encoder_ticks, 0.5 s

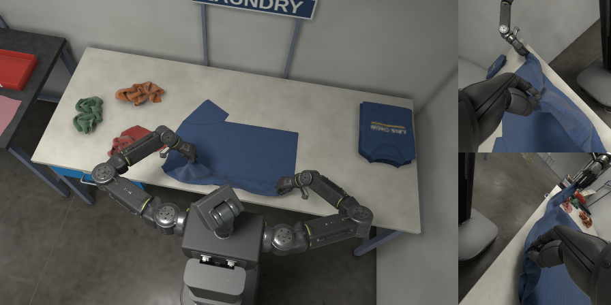R joints 87 70 -114 113 115 -45 -66, 385 -225 880, -4 -1 -100, 0 100 -1, 0, tips 17 42 102, 19 52 107, 4 44 105, -10 40 102, -24 42 92. L joints 83 72 -87 113 117 -65 -57, 418 230 995, -1 1 -100, 0 100 1, 0, tips 14 -45 99, 20 -53 106, 2 -47 104, -10 -43 102, -24 -45 92. Torso joints 742. Base. Camera -251 -48 2467, 45 6 -89, 18 -98 2
3037,2846,748,3335,3361,1533,1303,0,17,42,102,19,52,107,4,44,105,-10,40,102,-24,42,92,2990,2871,1059,3336,3374,1310,1404,0,14,-45,99,20,-53,106,2,-47,104,-10,-43,102,-24,-45,92,742,0,0,2048

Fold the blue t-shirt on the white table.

3035,2774,747,3228,3445,1490,1260,0,18,69,83,16,25,94,4,35,99,-10,41,102,-23,42,92,2971,2751,1050,3147,3385,1306,1320,0,18,-66,85,16,-28,95,4,-40,100,-10,-43,102,-24,-45,92,744,0,0,2048
